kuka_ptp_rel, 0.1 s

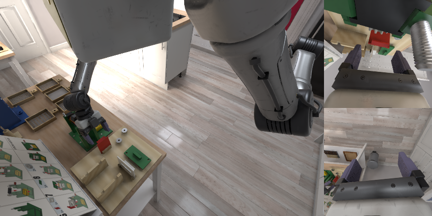R joints 34 20 -29 77 -145 96 -10, 575 -235 314, 3 7 -100, 52 -85 -4, 94. L joints 6 32 -126 100 -38 -55 -113, -100 97 117, 11 -43 -89, 94 35 -5, 78. Torso joints 692. Base. Camera -111 -393 721, 41 56 -72, 82 -57 3

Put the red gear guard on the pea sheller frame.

L: PTP_REL {A1 -0.78, A2 0.23, A3 1.20, A4 -0.67, A5 -1.22, A6 1.15, A7 -1.39}
